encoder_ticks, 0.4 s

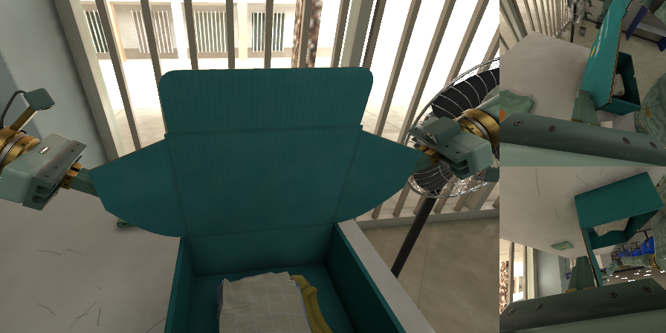R joints 118 72 -91 88 -64 93 83, 537 -305 226, 8 81 -57, -100 10 -1, 0. L joints 85 49 -46 100 143 -91 -10, 545 144 228, 6 -82 -57, -100 -7 0, 0. Torso joints 188. Base. Head -8 30. Camera 226 -13 445, 86 -12 -50, -14 -99 0
3395,2863,1007,3052,1322,3111,2997,0,3019,2611,1530,3188,3674,1011,1932,0,188,0,0,2048,1956,2389

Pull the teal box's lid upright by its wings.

3394,2897,1015,3113,1326,3089,3029,0,3007,2629,1535,3244,3664,1037,1954,0,188,0,0,2048,1957,2389
